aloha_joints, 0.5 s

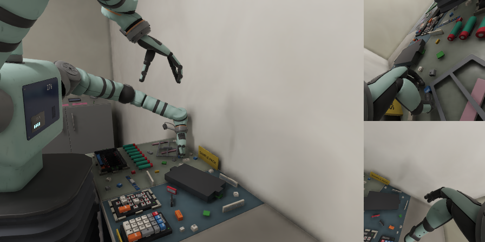R joints 136 47 -88 111 -114 96 -116, 406 5 1225, 0 0 -100, 100 0 0, 81, tips 13 -10 103, 18 89 104, 3 90 105. L joints 53 59 -64 57 146 -77 -73, 509 352 809, -1 0 -100, -9 100 0, 11, tips 15 -23 90, 15 -56 91, 5 -37 62. Torso joints 273. Base. Camera 390 -612 1297, 12 95 -30, 99 -12 2
[0.920, 1.028, -1.109, 0.992, 2.551, -1.339, -1.277, 0.14, 0.015, -0.023, 0.090, 0.015, -0.056, 0.091, 0.005, -0.037, 0.062, 2.375, 0.828, -1.527, 1.941, -1.989, 1.678, -2.031, 1.00, 0.013, -0.010, 0.103, 0.018, 0.089, 0.104, 0.003, 0.090, 0.105, 0.273, 0.000, 0.000, 0.000]

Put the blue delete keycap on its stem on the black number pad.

[0.913, 1.020, -1.107, 0.986, 2.539, -1.327, -1.288, 0.14, 0.014, -0.022, 0.091, 0.014, -0.056, 0.092, 0.005, -0.037, 0.063, 2.374, 0.828, -1.528, 1.941, -1.989, 1.678, -2.031, 1.00, 0.013, -0.010, 0.103, 0.018, 0.089, 0.104, 0.003, 0.090, 0.105, 0.274, 0.000, 0.000, 0.000]
